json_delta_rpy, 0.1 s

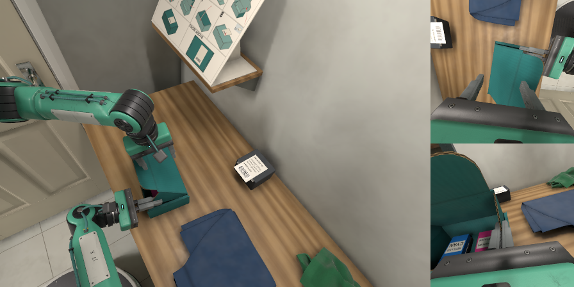R 514 91 103, 95 -26 -20, -27 -96 -3, 2. L 562 145 241, 16 -8 -98, -96 23 -17, 76. Base. Camera 427 -171 803, 45 39 -81, 77 -62 13

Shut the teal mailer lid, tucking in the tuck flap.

{"right": {"grip": 0.00}, "left": {"position": {"x": -5.1, "y": 1.0, "z": -4.9}}}
